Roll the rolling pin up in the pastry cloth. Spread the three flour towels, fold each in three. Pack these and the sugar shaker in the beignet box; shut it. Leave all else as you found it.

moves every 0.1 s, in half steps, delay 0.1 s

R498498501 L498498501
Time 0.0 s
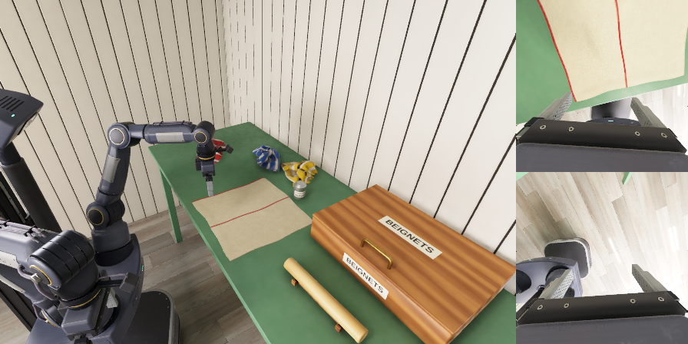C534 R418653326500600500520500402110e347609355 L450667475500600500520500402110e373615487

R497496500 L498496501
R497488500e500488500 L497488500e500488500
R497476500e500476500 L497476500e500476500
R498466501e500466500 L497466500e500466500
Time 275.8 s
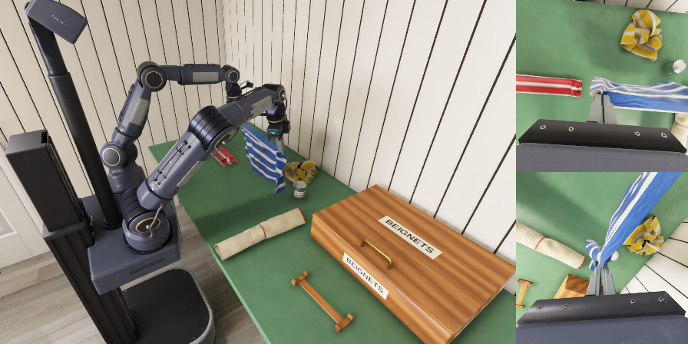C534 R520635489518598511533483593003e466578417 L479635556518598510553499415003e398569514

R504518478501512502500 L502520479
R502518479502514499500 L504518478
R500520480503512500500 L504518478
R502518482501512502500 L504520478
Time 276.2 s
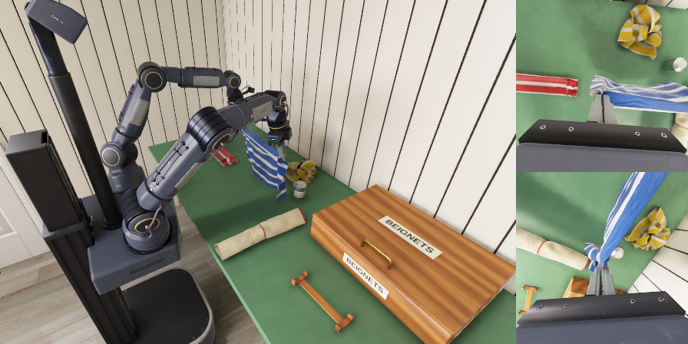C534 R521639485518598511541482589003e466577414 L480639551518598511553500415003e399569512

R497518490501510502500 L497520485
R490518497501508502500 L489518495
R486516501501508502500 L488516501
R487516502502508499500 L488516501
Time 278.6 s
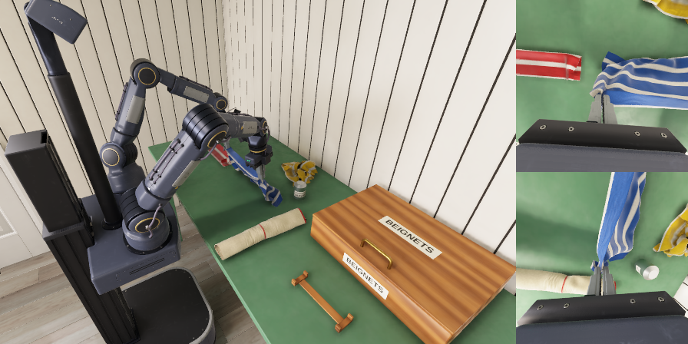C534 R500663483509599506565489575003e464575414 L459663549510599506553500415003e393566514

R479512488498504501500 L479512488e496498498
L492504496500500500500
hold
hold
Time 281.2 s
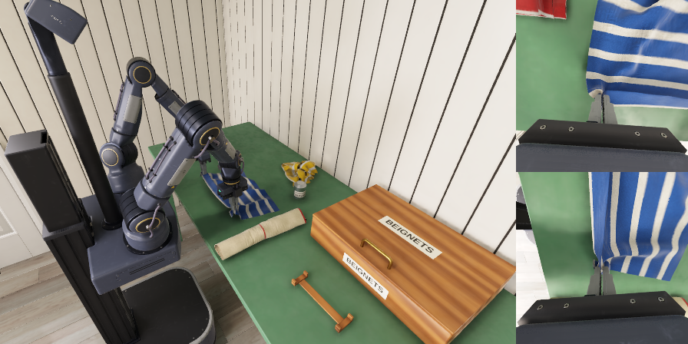C534 R472688465501600501580498560003e461573412 L431689531502600501553500415003e391565512

R474524482498506501500e509506506 L473524483500498503500
R474524482500506503500 L474524482498500501500
R476518483 L476518483498500501500
R479510488500502500500 L479510488
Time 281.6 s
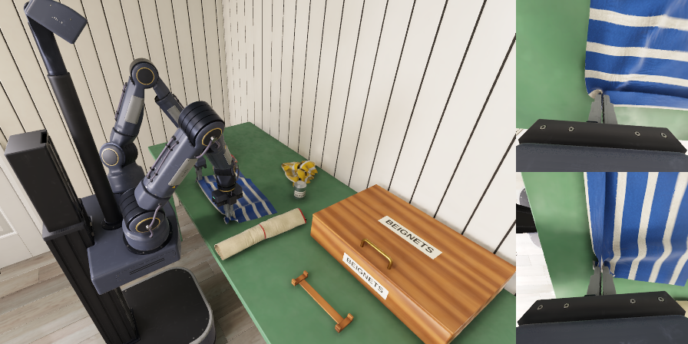C534 R467694461500600500583500556003e462574413 L426694527500600500553500415003e393566512

R480506490499502498500 L482506488
R482508488 L482506488
R481508487500502500500 L482508488
R482506488 L481508487
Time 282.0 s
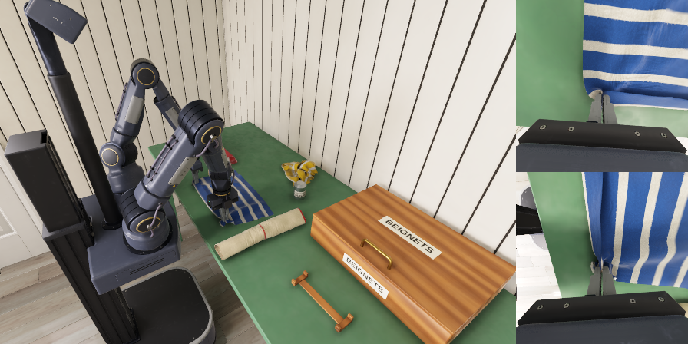C534 R463697459500600500583500555003e461573415 L422696524500600500553500415003e394566512

R480506490500502500500 L482506488
R480508490500502500500 L480506490
R481508487500502500500 L480508490
R482508488500502500500 L482508488
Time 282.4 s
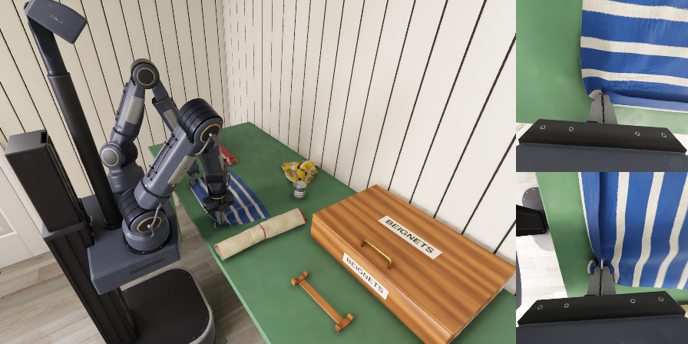C534 R459698456500600500584500554003e460572416 L418698522500600500553500415003e394566511

R486506491 L487504492
hold
hold
R498504497498500501500 L500500500
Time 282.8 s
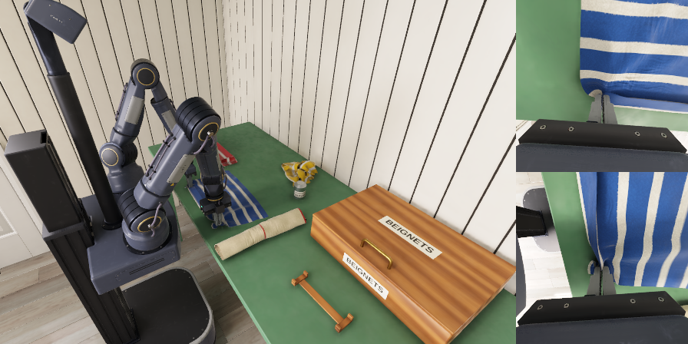C534 R457699455500600501585499553003e459572416 L416699520500600500553500415003e394566511

hold
hold
R495504496 L495504496
R494504495498500501510 L491508494500500500510
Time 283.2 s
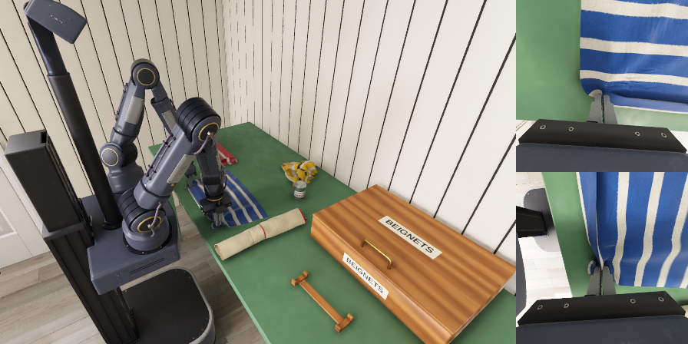C534 R457699455500600501585500553003e460572416 L416699520500600500553500415003e394566511

R491504491498500501509 L487508499500500500509
R489504488500500500520 L485506503500500500520
R488506487 L485506506
R488506487497500500532 L487500507500500500522
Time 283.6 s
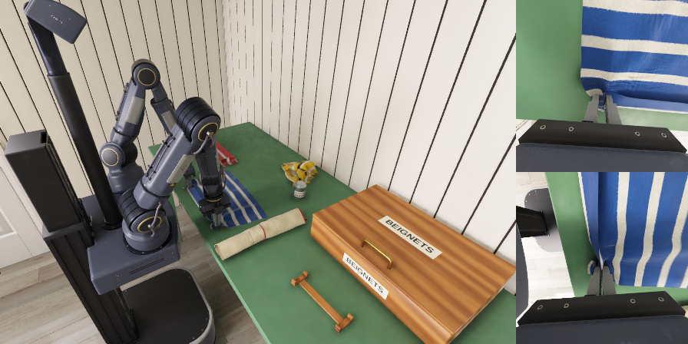C534 R456699454500600501585499553003e459571416 L414700521500600500553500415013e395566512

R489502488 L486500508
R490500490500500500518 L489502508500500500516
R490500490500500500500 L489502508
R490502490 L489500505
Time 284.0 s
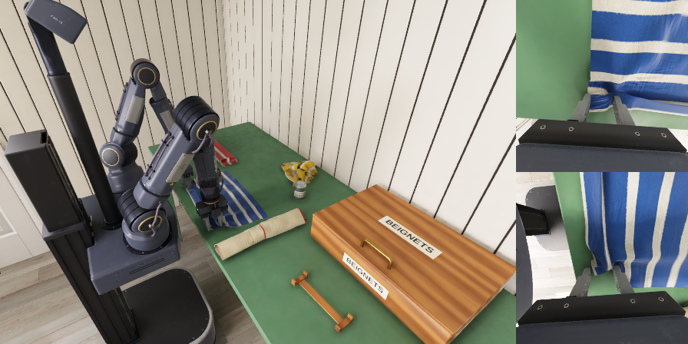C534 R454700452500600500585500553046e458571416 L412701522500600500553500415046e393566514

L491500504
R497498500
R500488500 L497490500
R501478502 L499480498
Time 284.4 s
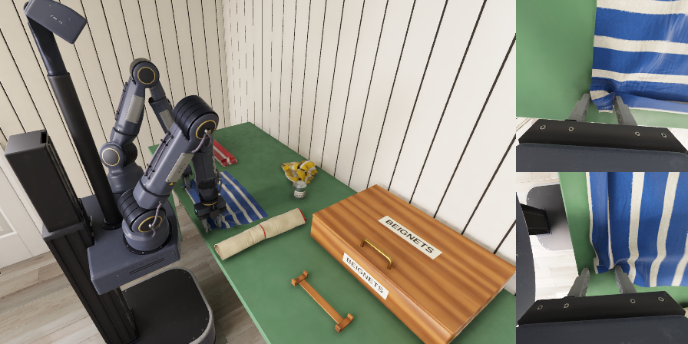C534 R453700450500600500585500553046e457570416 L410700523501600500553500415046e392565514

R501472502 L499474498
R503472500 L500472500
R503472500 L498472501
R504472502500502500500 L500474500
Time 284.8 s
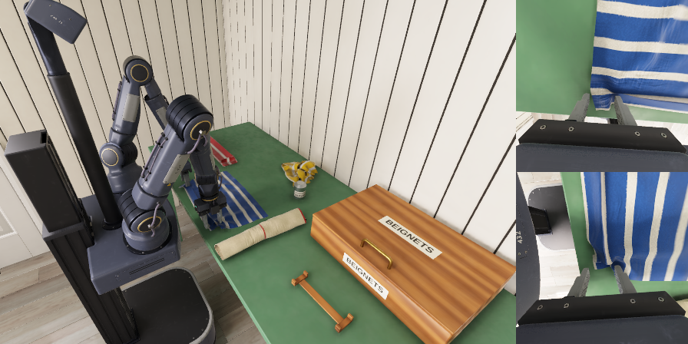C534 R453695451500600500585500553046e455569411 L410696523500600500553500415046e387563512

R514478509500514500500 L515480507
R527484517500526500500 L528486515
R535486521500532500500 L534488517
R534486520500534500500 L534488517
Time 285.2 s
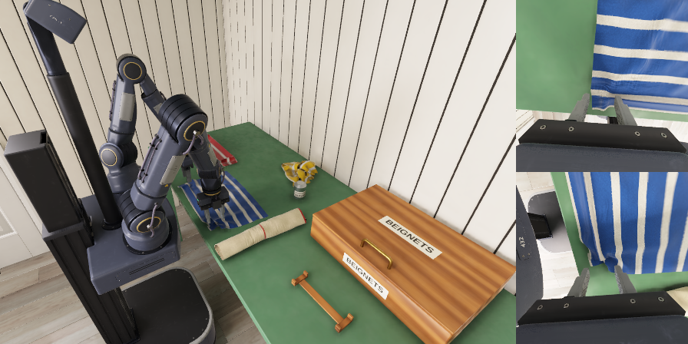C534 R458689453500600500591500541046e453567408 L414691525500600500553500415046e384562512

R533486518500534500500 L532488517e514504495
R534486520500532500500 L532488517e515506497
R534488520500532500500 L533488515
R534486520500534500500 L534488517
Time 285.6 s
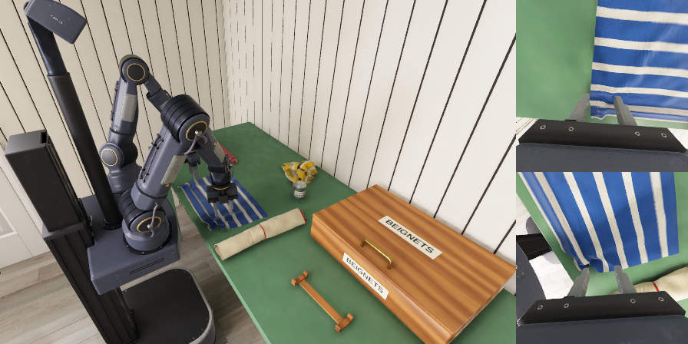C534 R465687457499600500598500521046e454568409 L421689529500600500553500415046e386562511

R534486520502532499500 L534488517
R534486520500532497500 L532488517
R534486520500532500500 L532488517
R534486520500532500500 L534488517
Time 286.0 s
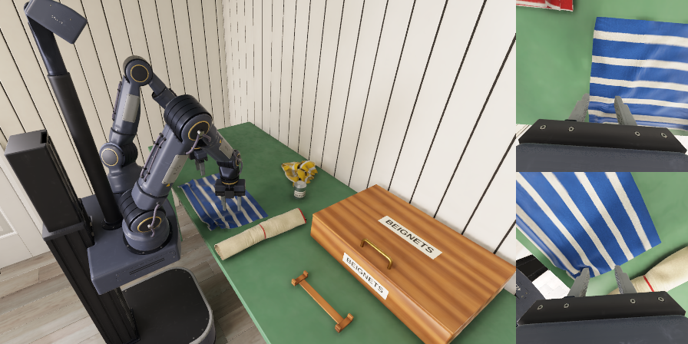C534 R472684462500600500600500496046e455568411 L429686532500600500553500415046e388563512

R534486520500532500500 L533488515
R534488520500534500500 L534488517500500500500
R532496517500534500500 L533496518
R529504516500536500500 L533504518
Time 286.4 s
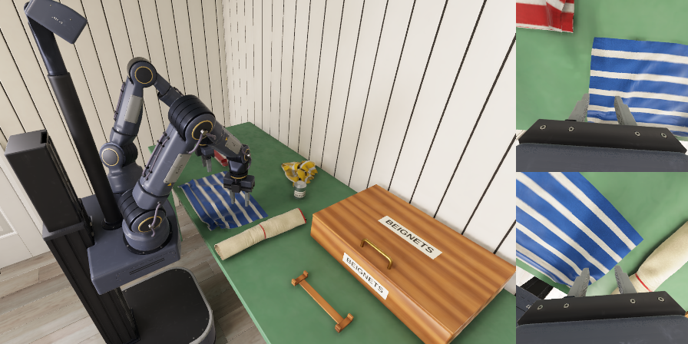C534 R481681467499600500595501468046e457570415 L437684537500600500553500415046e393566513

R528508515500536500500 L533508518
R529508513499536498500 L534510520
R529508513499538498500 L532510521
R528508515502536499500 L531508519
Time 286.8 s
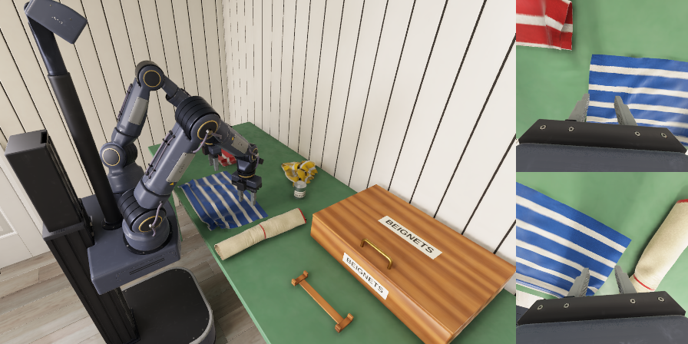C534 R487683469500600500584500446046e459572418 L444686540500600500553500415046e398569515

R529508513502536499500 L533508518
R529508513500536500500 L534508520
R528508515500536500500 L534508520
R528508515500536500500 L533508518500500500503
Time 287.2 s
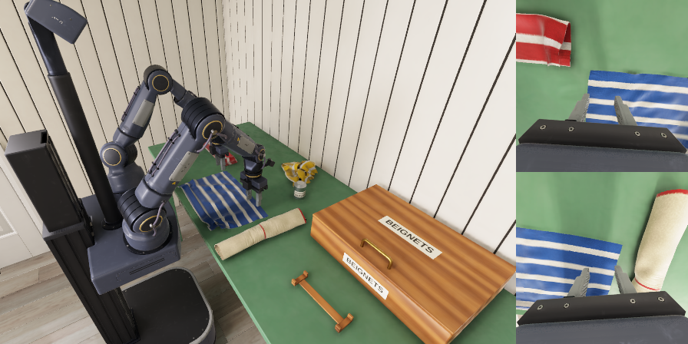C534 R494685473500600500566500425046e461574423 L452688545500600500553500415046e404573517

R529508513500536500500 L533508518
R527508513502534499500 L530508518
R515504507502522499500 L517504510
R504500502 L504500502
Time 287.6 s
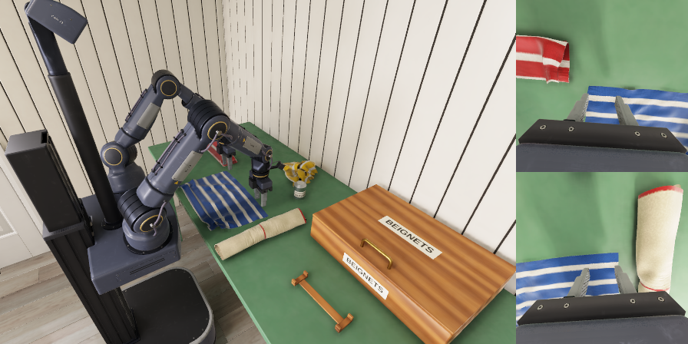C534 R500687476500600500544500410046e464578428 L459690549499600500553500415049e409578519

hold
hold
hold
hold
R499512496500498500500 L495508496500498500500
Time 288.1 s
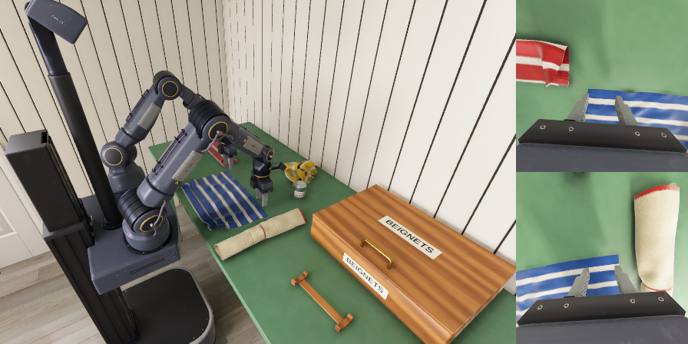C534 R501688476500600501541501409046e464578429 L460690549500600500553500415049e410579519

R501528492500494500500 L490518490500494500500
R505534489499492498500 L489522488500492500500
R504530492499494498500 L490518490500494500500
R501518494500496500500 L493510493
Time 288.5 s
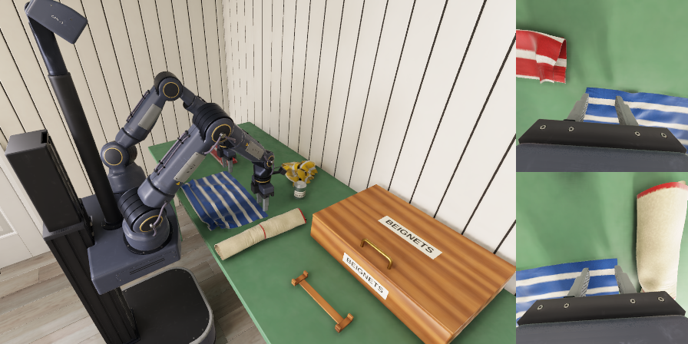C534 R502693475500600500544500410046e466580430 L458694548500600500557500418049e411579519

hold
hold
hold
R497506500 L499508498
R499516498 L499518498
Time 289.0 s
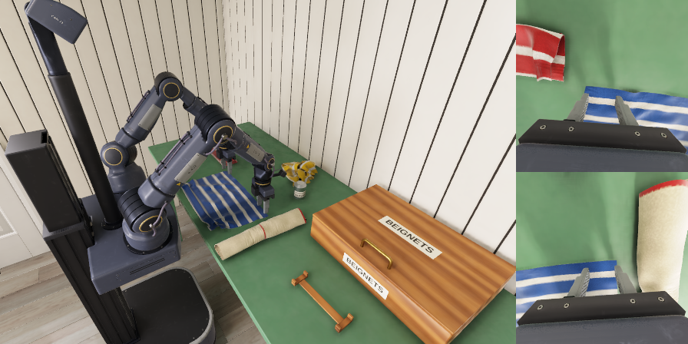C534 R502695474500600500546500411046e467581430 L458695547500600500557500418049e411580519

R499520498 L499520498
R500518500 L498518501
R498514501 L498514501
R497510500 L497510500
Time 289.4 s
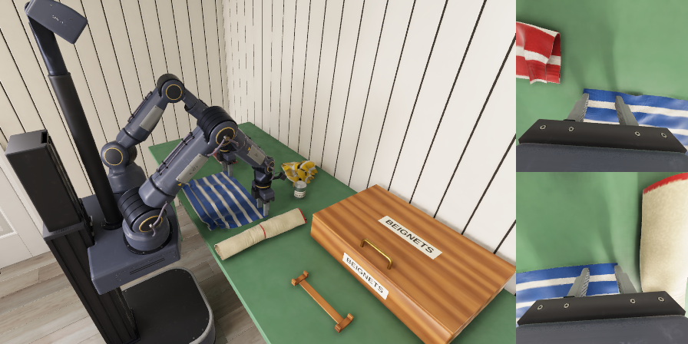C534 R502699474500600500546500411046e469583431 L458699547499600500557500418049e413582520

R497508500 L499508498
R497506500 L499508498
R497504500 L499504498500500500497
R498504501500500500497 L499504498500500500495
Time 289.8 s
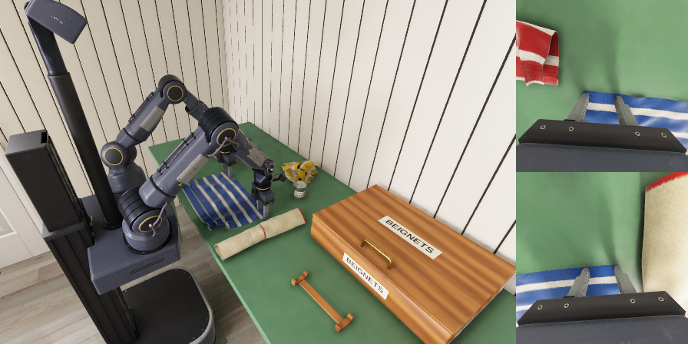C534 R502701474500600500546500411046e469584432 L458701547500600500557500418049e414583520

hold
R497504502500500500504 L500504497500500500504
R495504504 L501504494500500500505
R495504504500500500504 L501504494500500500504
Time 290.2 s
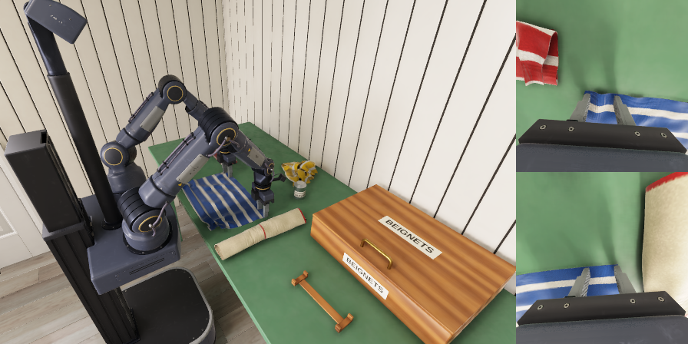C534 R502701474500600500545500411040e469584432 L458701547500600500557500418040e414583520

R495504504501500502505 L501504494500500500506
R495504504501500502504 L501504494500500500504
R495504504500500500506
R495504504500500500505 L499504496500500500497
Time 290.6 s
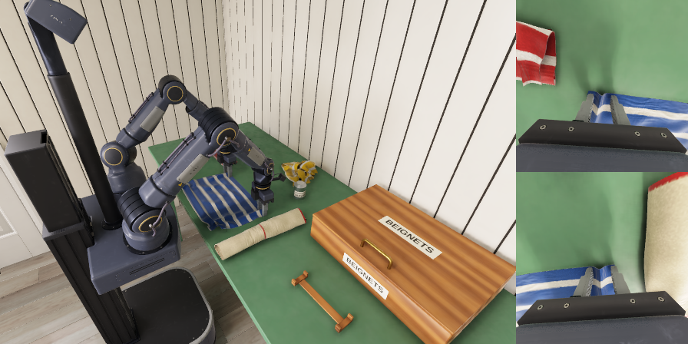C534 R501701475500600500545500411032e469584433 L459701546500600500557500418031e414583519

R494504505 L500504493
R495504504500500500496 L500504493500500500496
R495504504
R495504504500500500496 L499504496500500500496
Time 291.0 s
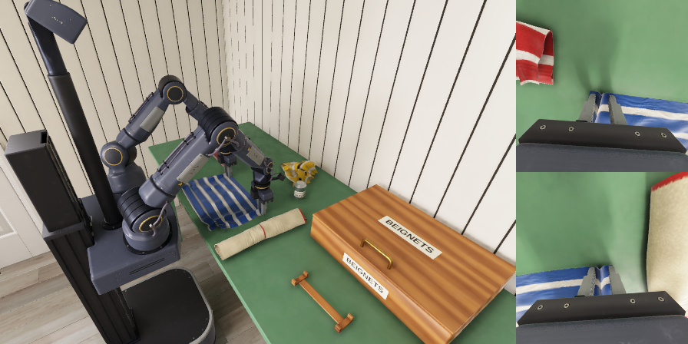C534 R501701476500600500545500411024e469584434 L459701545500600500558500418024e414583519

R495504504
R495504504500500500496 L499504496500500500496
L501504494
R495504504500500500496 L499504496500500500495
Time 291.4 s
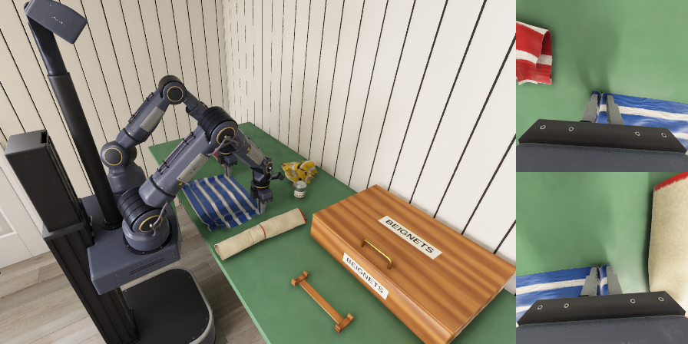C534 R501701477500600500545500411016e469584434 L460701545501600500558500418016e415583518

R494504505 L499504496
R494504502501500502497 L499504496498500501497
R494504502 L500504493
R494504502500500500497 L500504493500500500497
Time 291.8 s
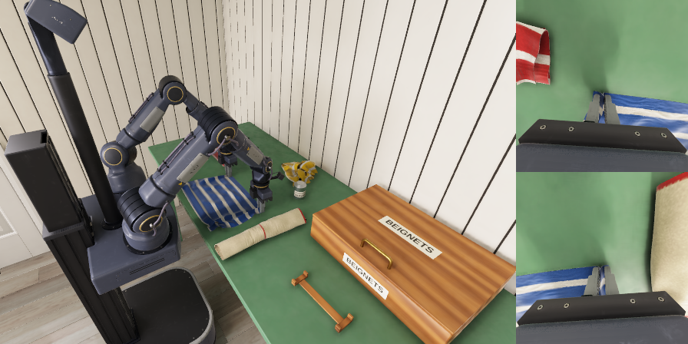C534 R500701477500600501545500411009e469584434 L460701544500600500558500418009e415583518

R495504504
R495504504500500500497 L501504494500500500497
hold
R495504504 L501504494
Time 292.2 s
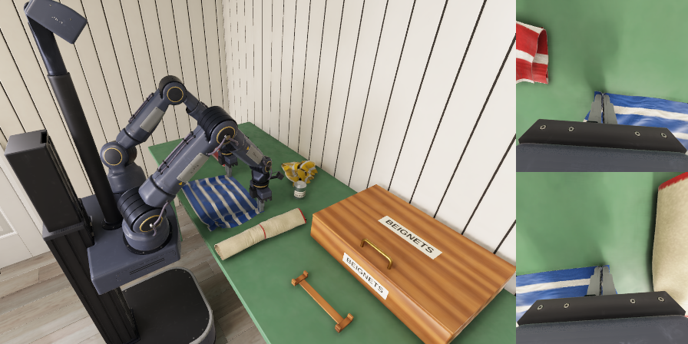C534 R500701478500600500545500411003e468584435 L460701543500600500558500418003e415583518

R495504504500500500504 L499504496500502500504
hold
hold
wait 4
R493490500501496502500 L495490496
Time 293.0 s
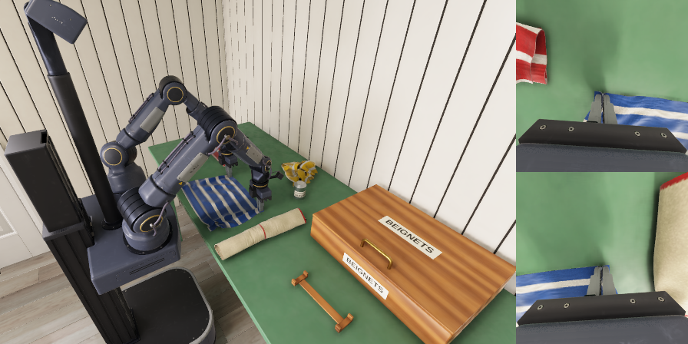C534 R500701479501600500545500411003e468584435 L460701543500600500557500418003e415583517

R489476498501494502500 L489476495500502500500e487486489
R489464498500494500500 L486464498500504500500e483480490
R489462498500494500500 L484462499
R490464500500494500500 L487464499500504500500
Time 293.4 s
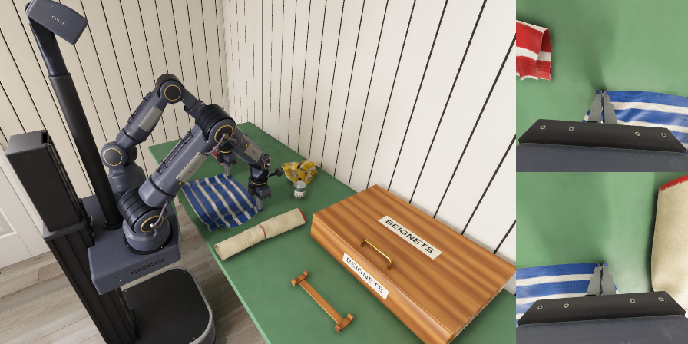C534 R498696478500600500548500412003e466582433 L459696542500600500556500417003e412580516

R489466498500494500500 L486466498
R490464500500494500500 L486466498500504500500
R488462497500494500500 L486462498
R481456491 L480456492501502502500
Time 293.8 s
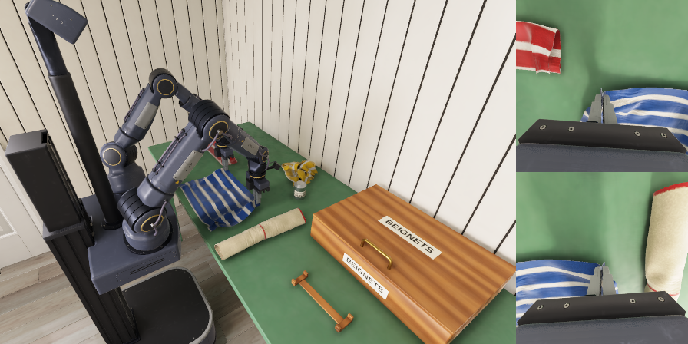C534 R496688478500600501552500415003e462577429 L456688542501600500553500415003e405574515

R471448484 L471448484
R466446480 L468446479
R468446479 L466448480
R469446481 L468446479
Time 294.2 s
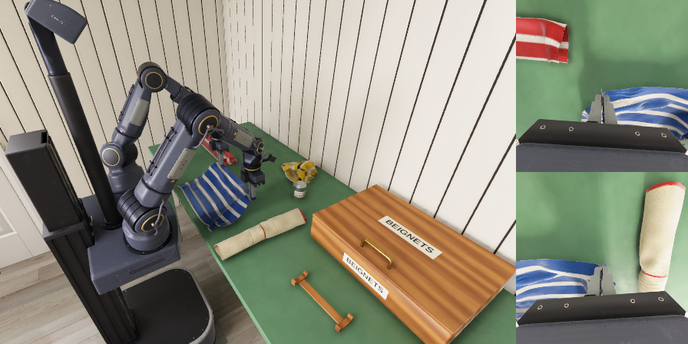C534 R491678476500600501553500415003e457571424 L451678540500600500553500415003e398568512

R469446481 L469446481
R468448479 L469446481
R468446479 L467446482
R466446480 L466446480
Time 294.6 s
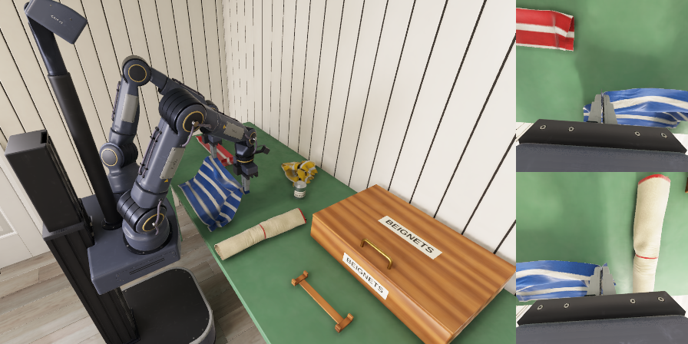C534 R484665471500600501553501415003e447564413 L444665535500600500553500415003e382561510

R467444482 L468446479
R469446481 L469448481
R469450481 L469448481
R469458481 L469456481
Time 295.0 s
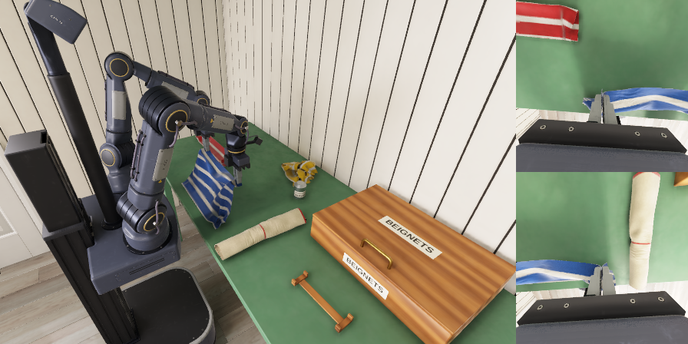C534 R478655467500600501553501415003e441562406 L438655531500600500553500415003e372558509

R472464481 L470466482
R472468481 L471470484
R470470482 L473470483
R470470482 L472468481
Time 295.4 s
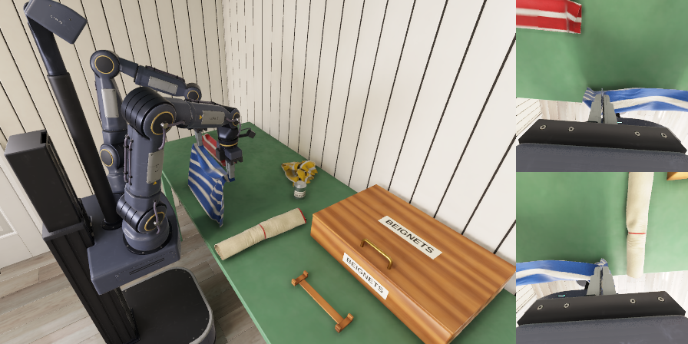C534 R472647463500600501553500415003e435560399 L431647527500600500553500415003e361557511

R472468481 L470468482
R472468481 L470468482
R470470482 L472470481
R471470484 L472470481
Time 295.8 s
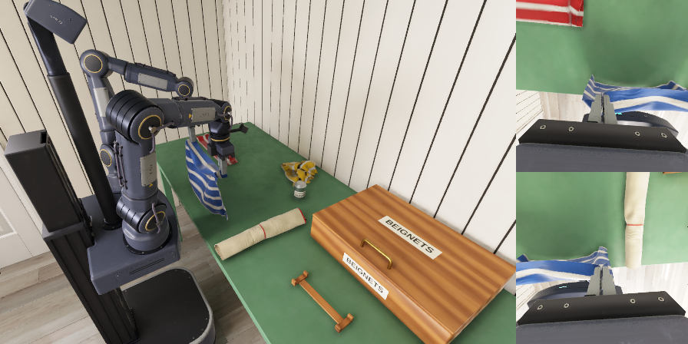C534 R465639459500600501553501415003e429560391 L424639523500600500553500415003e349559516

R472468481 L470468482
R472468481 L470470482
R473470483 L473470483
R482482488 L482482488
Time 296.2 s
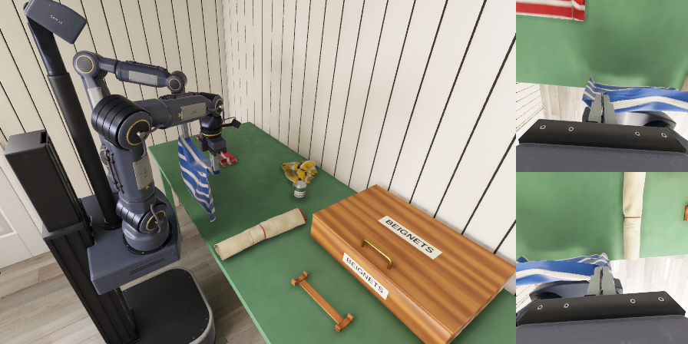C534 R460633456500600501553501415003e426561386 L419634520500600500553500415003e342560519

hold
L499500498
R500500500
hold
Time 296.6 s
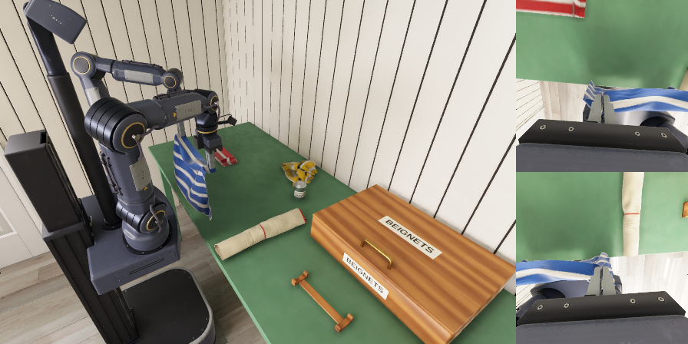C534 R457631454500600500553500415003e425561384 L417631519500600500553500415003e340561521

hold
hold
hold
hold
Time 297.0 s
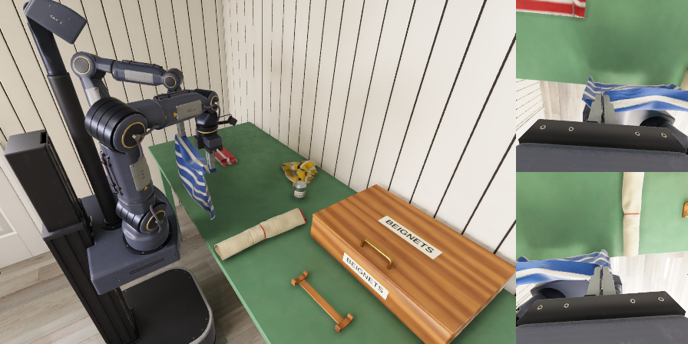C534 R457631454500600500553500415003e425561384 L417631519500600500553500415003e340561521

hold
hold
hold
hold
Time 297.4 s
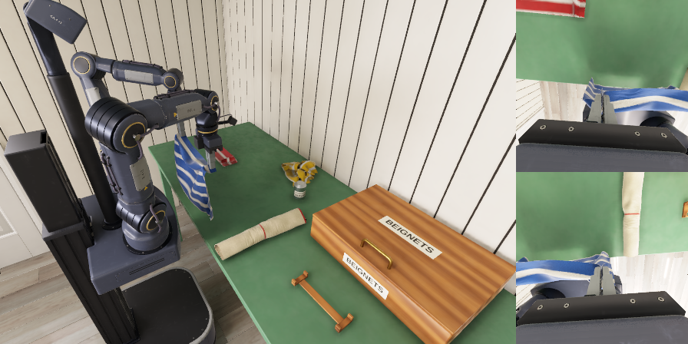C534 R457631454500600500553500415003e425561384 L417631519500600500553500415003e340561521

hold
hold
hold
hold
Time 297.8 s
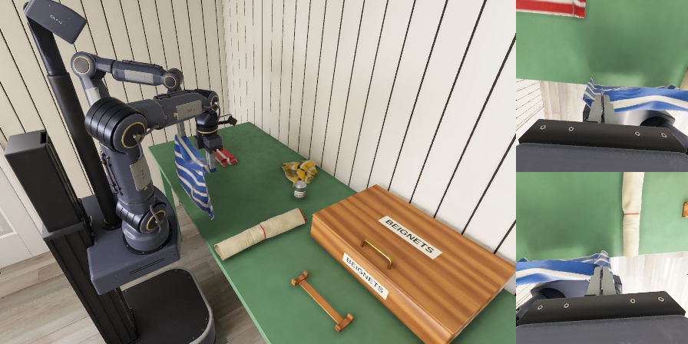C534 R457631454500600500553500415003e425561384 L417631519500600500553500415003e340561521

hold
hold
hold
hold
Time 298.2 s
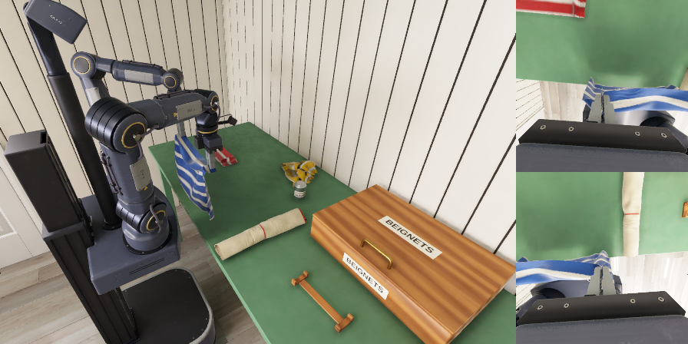C534 R457631454500600500553500415003e425561384 L417631519500600500553500415003e340561521

R504510495 L504510495
R507522490 L507520493
R511526487 L507526490
R511526487 L507526490
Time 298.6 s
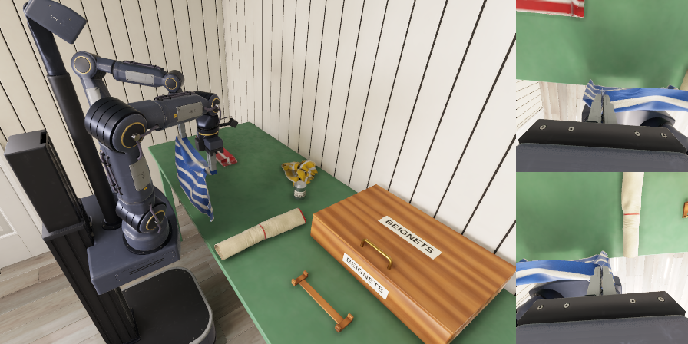C534 R459635453500600500553500415003e425561384 L418634518500600500553501415003e342560519

R509526489 L509526491
R510524490 L507526493
R509520499 L506520501
R506518508 L507518510
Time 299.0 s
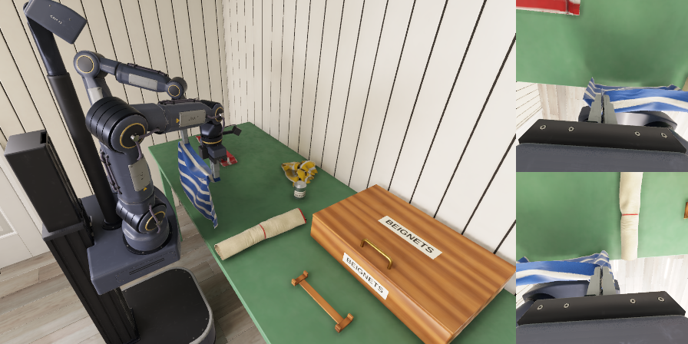C534 R461640451500600500553501415003e425561385 L420640516500600500553500415003e346559517

R505516514 L505516514
R505516514 L505516514
R505516514 L505516514
R505516514 L505516514
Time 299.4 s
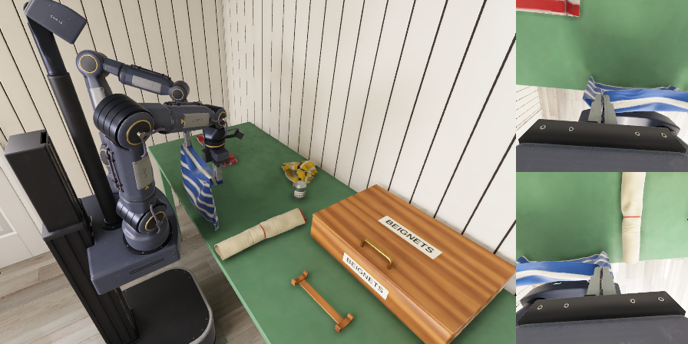C534 R463644454500600500553500415003e428560388 L422644519500600500553500415003e348559516

R505516514 L505516514
R504514512 L505516514
R504516512 L505514514
R505516514 L504514512e516496488
